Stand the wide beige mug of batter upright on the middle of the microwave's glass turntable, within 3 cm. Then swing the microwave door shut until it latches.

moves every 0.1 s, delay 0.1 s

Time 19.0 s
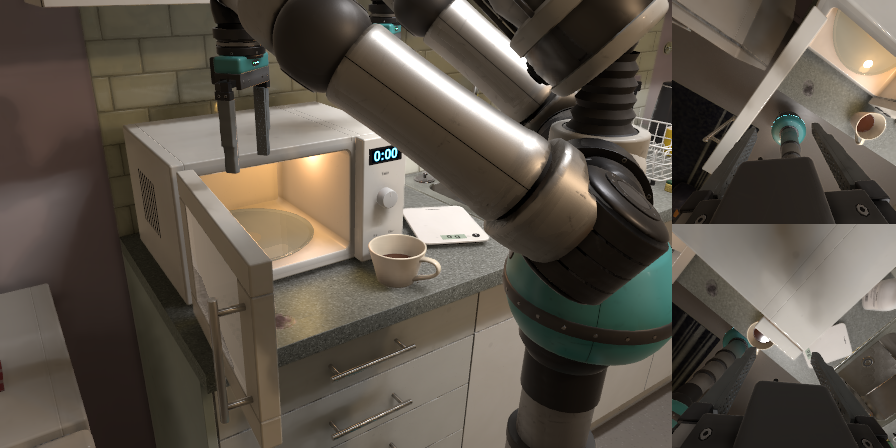C524 R520557535499600500534500594080e528509469 L465560443500600500534500594080e494513383

hold
R500498500 L500498500
R500493500e500493500 L500493500e500493500
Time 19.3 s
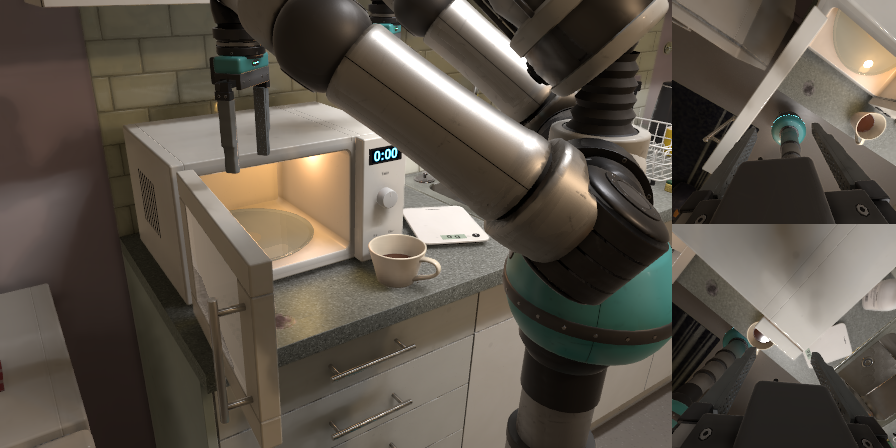C524 R520557535499600500534500594080e528508469 L464560443500600500534500594080e494513383

R500487500e500486500 L500487500e500486500
R500481500e500481500 L500481500e500481500
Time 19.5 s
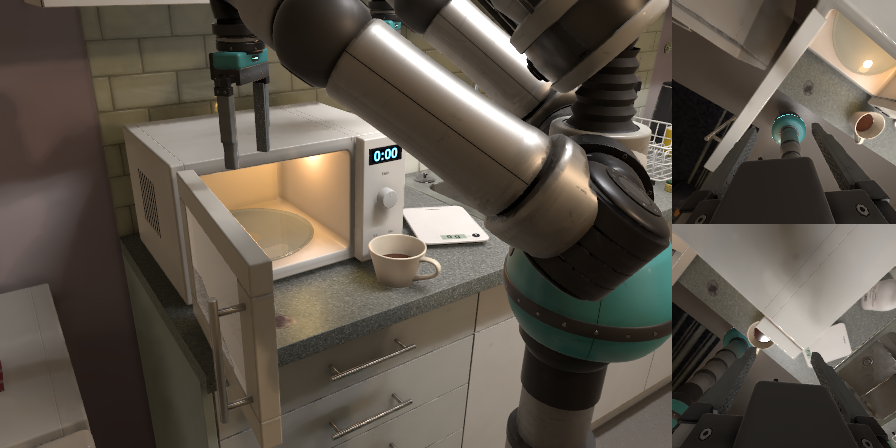C524 R520553535499600500534500594080e528505469 L465556443500600500534500594080e494510383

R500476500e501479501 L500476500e501479501
R500475500e501478501 L500475500e501478502
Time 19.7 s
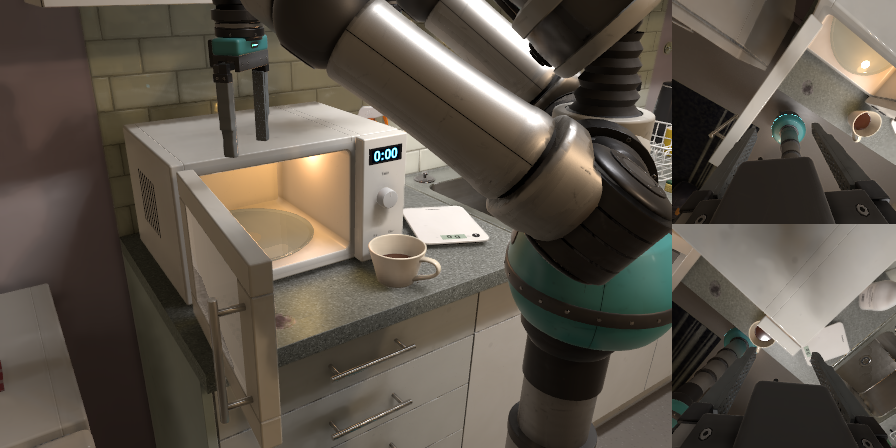C524 R520549535499600500534500594080e529501469 L464551443500600500534500594080e494505384

R501478500e500479500 L500478500e500479501
R500478500e500479500 L500478500e500479500
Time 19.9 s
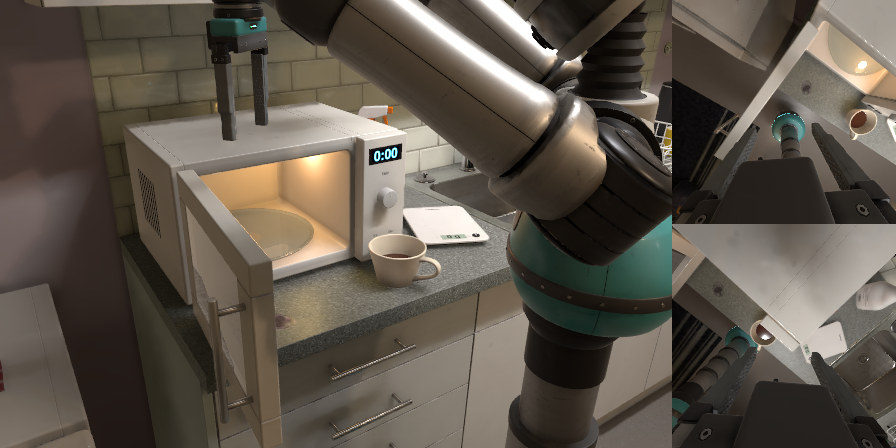C524 R521542535499600500534500594080e529496469 L465545443500600500534500594080e494501384

R499479500e500479500 L500479500e500479500
R500480500e500479500 L500480500e500479500
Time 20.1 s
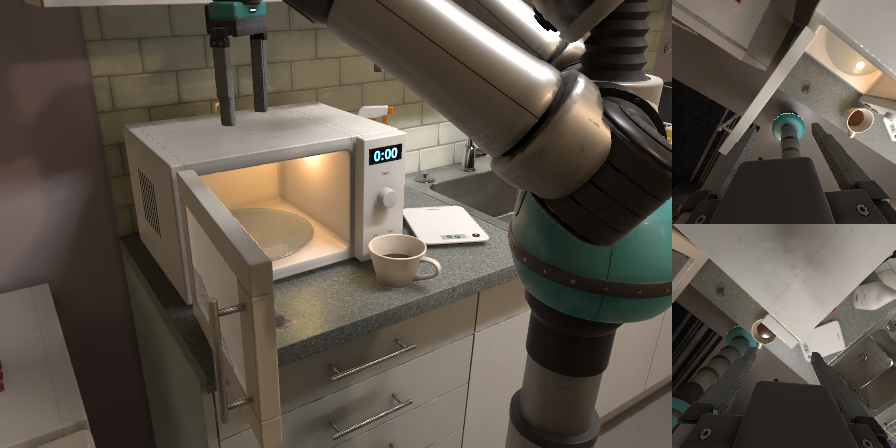C524 R520539535499600500534500594080e529491469 L464541443500600500534500594080e494496384

R500480500e500480500 L500480500e500480500
R500480500e500480500 L500480500e500480500
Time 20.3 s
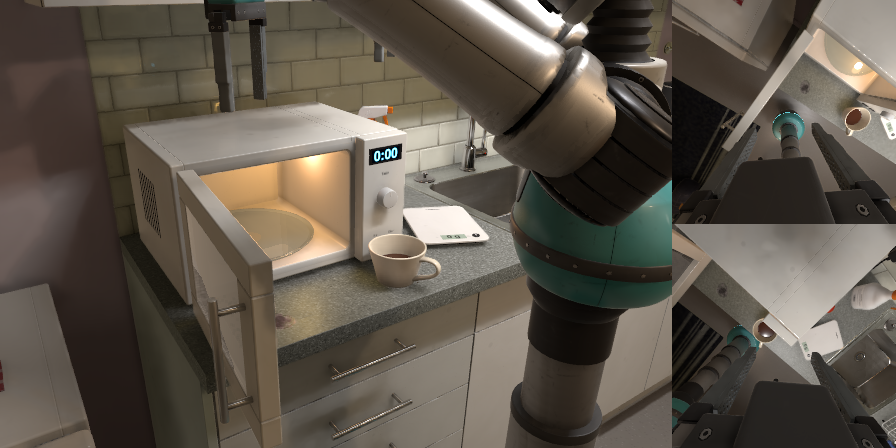C524 R520533535499600500534500594080e529487469 L465536443500600500534500594080e494492384

R500481500e500480500 L500481500e500480500
R500481500e500480500 L500481500e500480500
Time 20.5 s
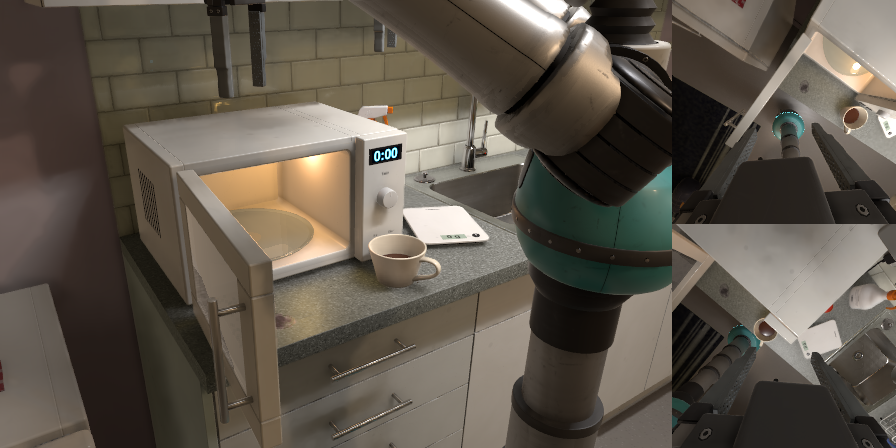C524 R520530535499600500534500594080e529483469 L464533443500600500534500594080e494487384

R500480500e500480500 L500480500e500480500
R500480500e500480500 L500480500e500480500
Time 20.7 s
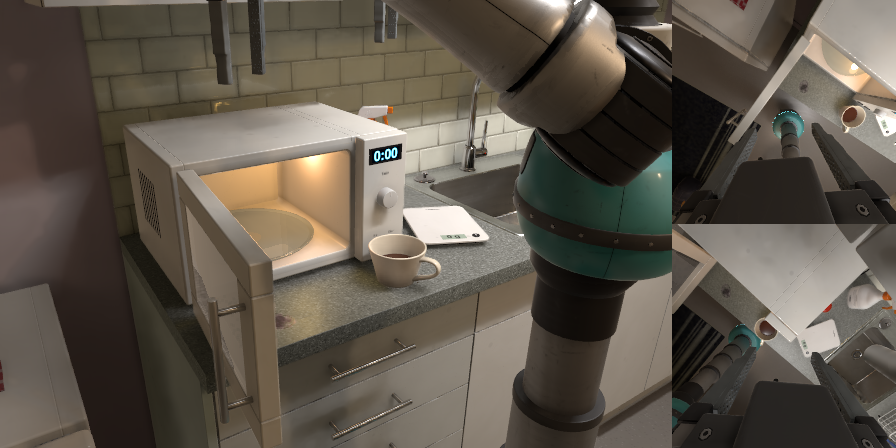C524 R520526535499600500534500594080e529478469 L465528443500600500534500594080e494483384

R500482500e499481500 L500482500e499481499
R500487500e498482499 L500487500e498482498
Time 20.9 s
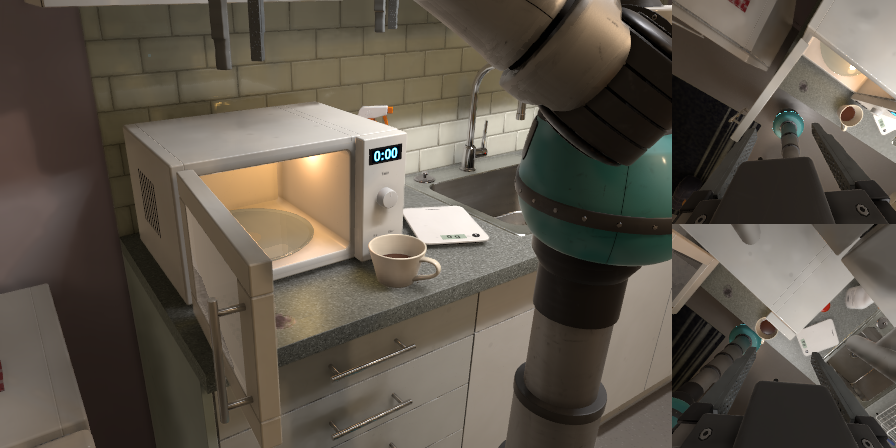C524 R520521535499600500534500594080e529474469 L465524443500600500534500594080e494479384

R500493500e498489499 L500493500e498489498
hold
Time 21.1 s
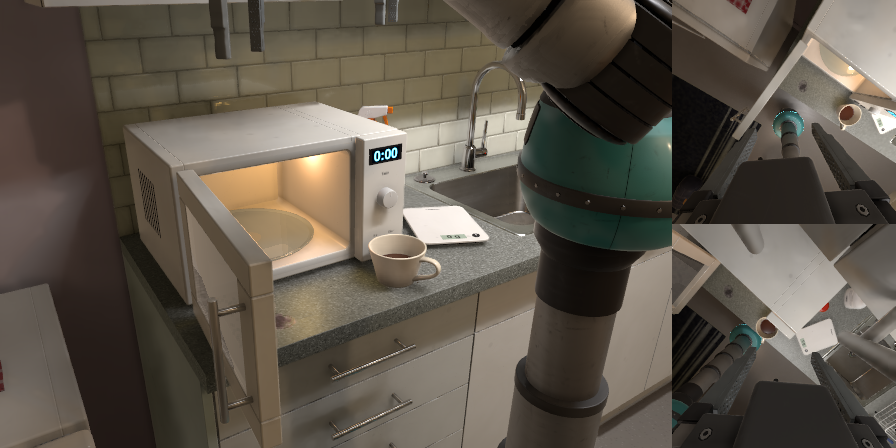C524 R520520535499600500534500594080e528471468 L465522443500600500534500594080e494476383

hold
hold
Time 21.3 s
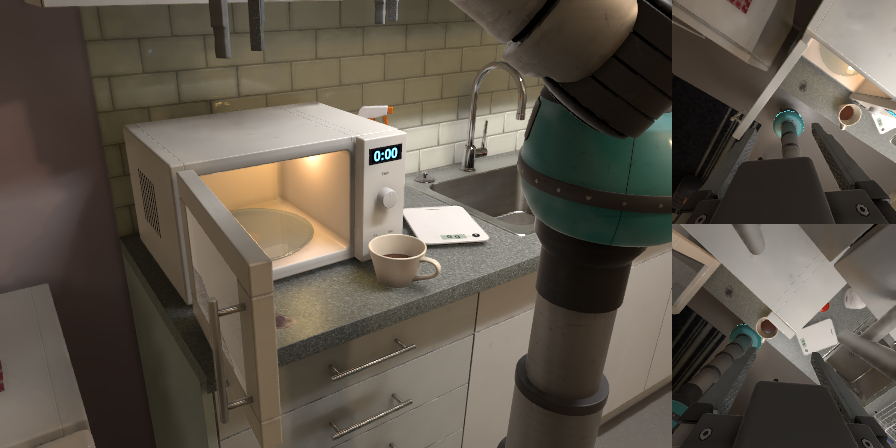C524 R520520535499600500534500594080e528471468 L465523443500600500534500594080e493476383

hold
hold
Re494508502
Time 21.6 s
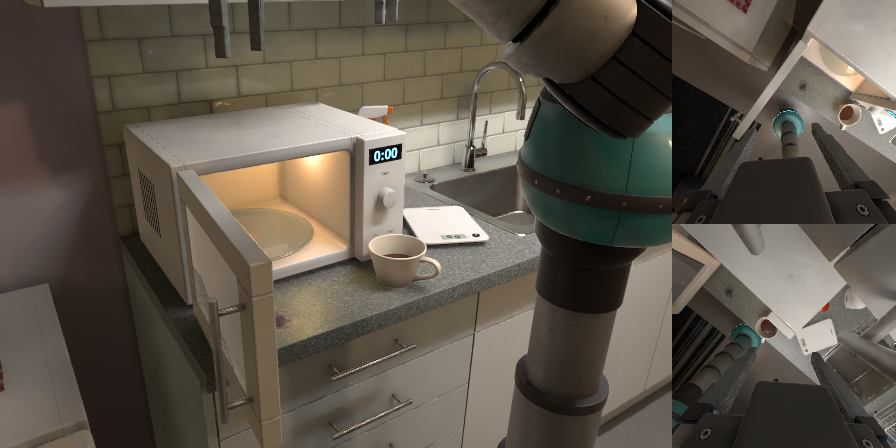C524 R520520535499600500534500594080e528471468 L465522443500600500534500594080e493476383

Re488517503
R498500500e487521504
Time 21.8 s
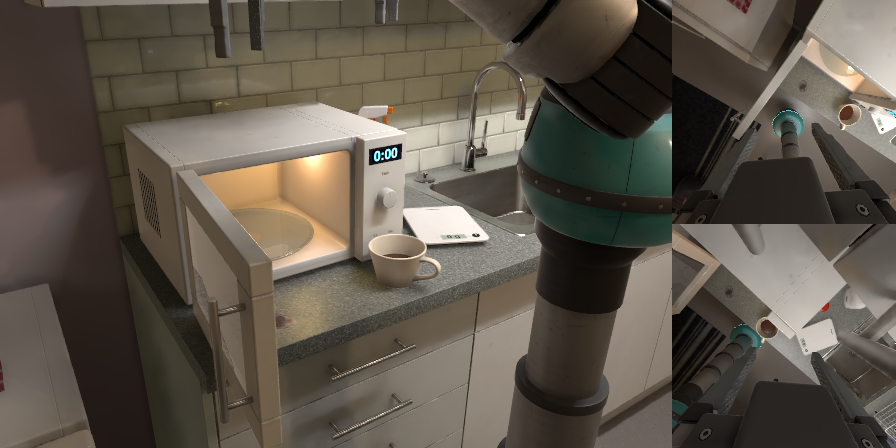C524 R521520535499600500534500594080e526475469 L465522443500600500534500594080e493476383

Re488521505
Re490521507
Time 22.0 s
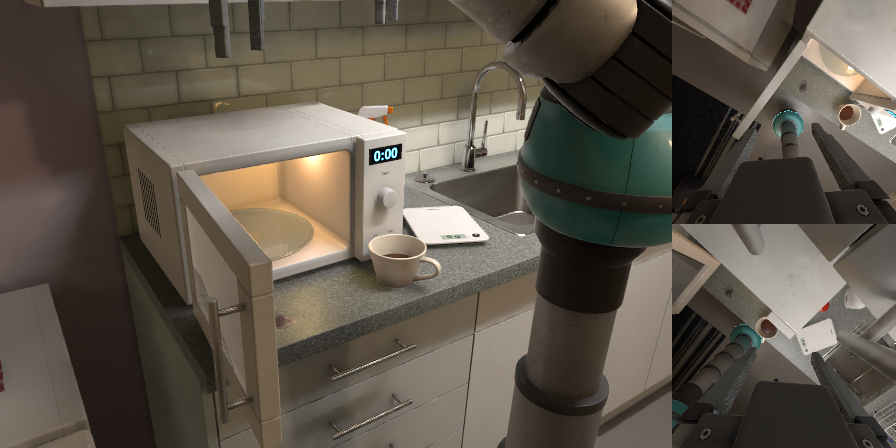C524 R520520535500600500534500594080e523479470 L465522443500600500534500594080e493476383

Re491521508
R501501501500500500480e493519508 L500500500500500500460
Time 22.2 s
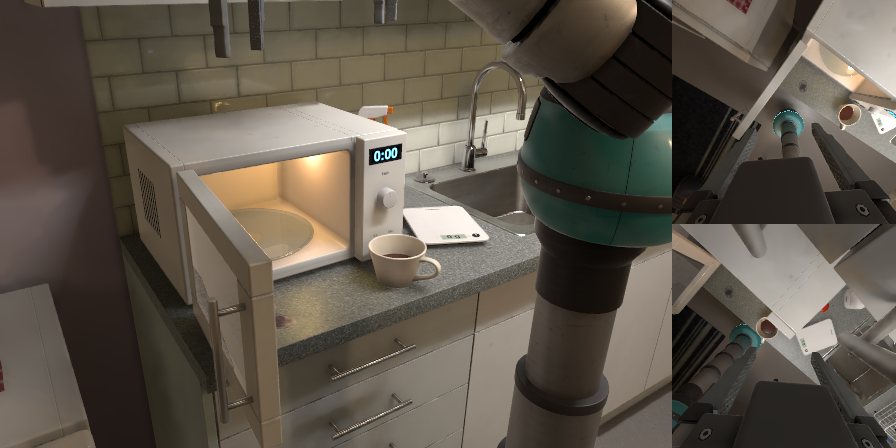C524 R520520535500600500534500594080e521484472 L465522443500600500534500594080e493476383

R503503505502500498500 L500501499500500500460
R508505510504500495500 L500502497500501501460
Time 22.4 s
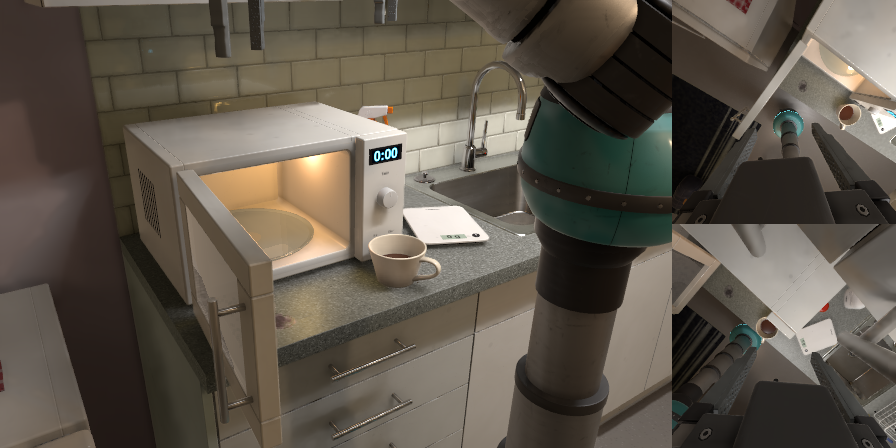C524 R521520536500600501534499594070e520487473 L465522443500600500534500594074e493476383

R515508518508500490500e498503498 L499504495501501502460
R521511526513499485500e495508497 L499507494501502502460
